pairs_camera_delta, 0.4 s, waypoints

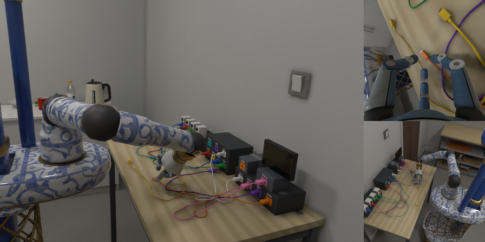R -79 203 1122, -47 52 71, 41 84 -34, 30, tips 0 -23 147, 20 11 147, -20 11 147. Base. Camera 547, 4 -96 -27

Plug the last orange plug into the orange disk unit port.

position x=-20 y=+17 z=+26 rotation rx=+0.1 ry=-0.5 rz=-0.1 grip=+1 thumb thumb_x=+0 thumb_y=+0 thumb_z=+0 index index_x=+0 index_y=+0 index_z=+0 middle middle_x=+0 middle_y=+0 middle_z=+0
